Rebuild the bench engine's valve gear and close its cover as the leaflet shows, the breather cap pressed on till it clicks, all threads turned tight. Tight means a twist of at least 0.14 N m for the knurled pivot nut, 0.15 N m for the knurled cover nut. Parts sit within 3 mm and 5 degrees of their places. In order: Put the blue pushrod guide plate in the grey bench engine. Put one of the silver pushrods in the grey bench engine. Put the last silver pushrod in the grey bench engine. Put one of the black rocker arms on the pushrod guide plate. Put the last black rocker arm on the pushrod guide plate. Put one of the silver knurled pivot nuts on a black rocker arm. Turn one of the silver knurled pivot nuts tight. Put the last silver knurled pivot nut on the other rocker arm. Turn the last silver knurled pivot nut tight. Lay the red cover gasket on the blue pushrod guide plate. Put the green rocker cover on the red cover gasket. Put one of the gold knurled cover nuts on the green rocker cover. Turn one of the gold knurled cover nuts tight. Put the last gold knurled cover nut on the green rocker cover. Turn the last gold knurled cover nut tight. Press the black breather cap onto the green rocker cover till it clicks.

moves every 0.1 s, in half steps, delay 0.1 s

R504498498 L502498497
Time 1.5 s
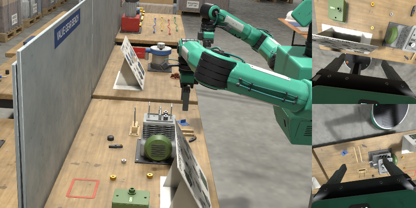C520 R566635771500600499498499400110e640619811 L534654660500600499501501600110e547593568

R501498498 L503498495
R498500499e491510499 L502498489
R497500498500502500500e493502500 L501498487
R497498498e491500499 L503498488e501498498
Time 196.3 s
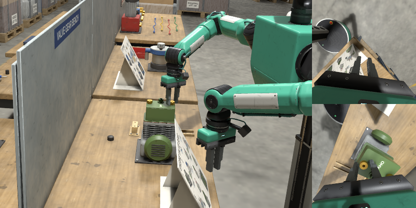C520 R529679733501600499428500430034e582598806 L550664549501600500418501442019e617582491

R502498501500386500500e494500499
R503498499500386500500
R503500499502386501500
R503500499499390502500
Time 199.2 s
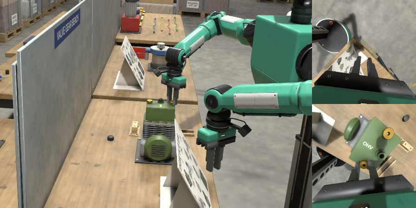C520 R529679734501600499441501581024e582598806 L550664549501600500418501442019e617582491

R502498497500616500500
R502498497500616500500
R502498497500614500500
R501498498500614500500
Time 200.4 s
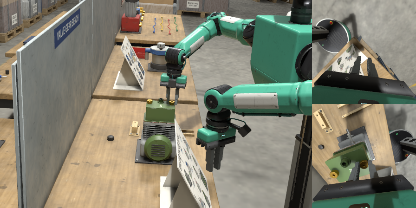C520 R529679734501600499596499473034e582599806 L550664549501600500418501442019e617582491

hold
R503498499500494500500
R503498499500470500500
R502498501500442500500e496494500 Le499500502
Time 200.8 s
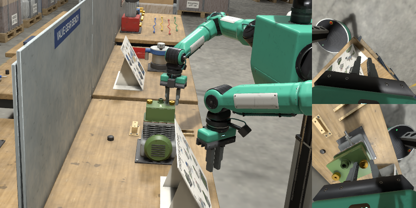C520 R529679734501600499595499468034e582599806 L550664549501600500418501442019e617582491

R502498501500416500500
R500496500499394502500
R504500500500388500500
R503498499500388500500
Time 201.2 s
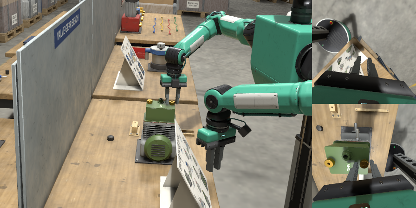C520 R529679734501600499596499528034e582598806 L550664549501600500418501442019e617582491

R503498499500388500500
R502498501499388502500
R500498500499388502500
R503498499500388500500
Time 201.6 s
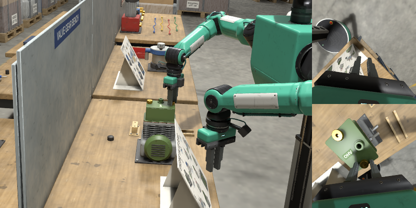C520 R529679734501600499541501591034e582598806 L550664549501600500418501442019e617582491

R503498499500386500500
R502498501499388502500
R502498501499388502500
R503498499500388500500
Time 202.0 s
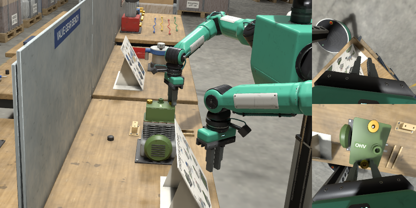C520 R529679734501600499457501590034e582598806 L550664549501600500418501442019e617582491

R503498499500388500500
R500500500500390500500
R502500501500406500500
R503498499500428500465
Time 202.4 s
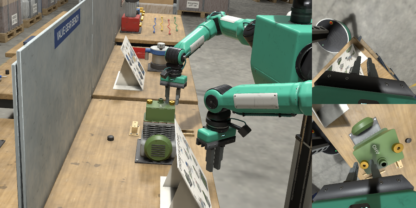C520 R529679734501600499404501527034e582598806 L550664549501600500418501442019e617582491

R503498499500460500500
hold
hold
R503498499499506502500
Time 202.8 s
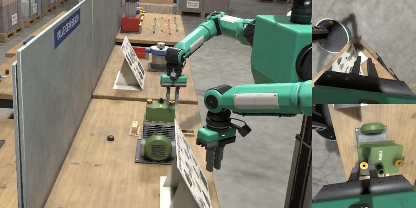C520 R529679734501600499400501493024e582598806 L550664549501600500418501442019e617582491

R503498499500528500500
R503498499500556500500
R503498499500586500500
R503498499500606500500
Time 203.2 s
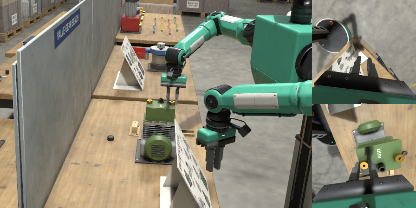C520 R529679734501600499401501515024e582598806 L550664549501600500418501442019e617582491

R503498499500610500500
R504498500500612500500
R504498500500614500500
R505498499500612500500
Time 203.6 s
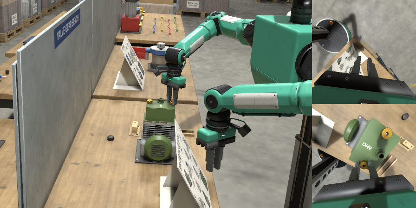C520 R528679734501600499445501583024e582598806 L550664549501600500418501442019e617582491

R505498499500612500500
R505498499500612500500
R506498497500612500500
R505498496500614500500
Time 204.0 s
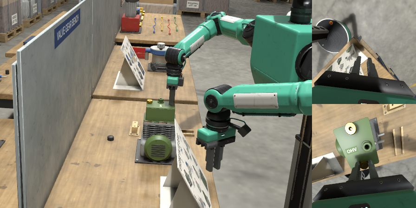C520 R528679734500600499527501596024e582598806 L550664549501600500418501442019e617582491

R505498496498612499500
R505498496498612499500
R505498496498614499500e494500499
R501498498500612500500
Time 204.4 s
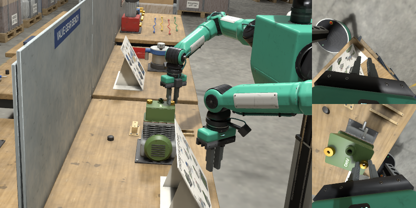C520 R529679734501600499590500543025e582599806 L550664549501600500418501442019e617582491

R502498501500596500500
R502498501500574500500
R504498500500544500500
hold
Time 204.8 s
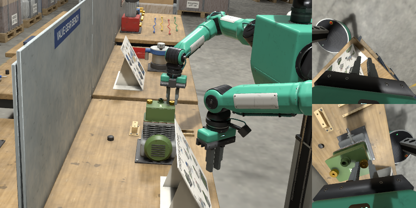C520 R529679734501600499597499474025e582598806 L550664549501600500418501442019e617582491

hold
hold
R503498499500500500515
hold
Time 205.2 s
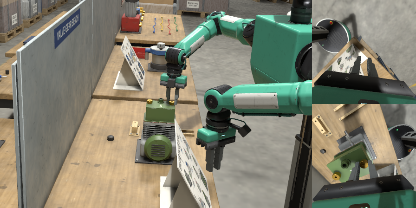C520 R529679734500600499594499467024e582598806 L550664549501600500418501442019e617582491

hold
hold
R502488501
R502470501
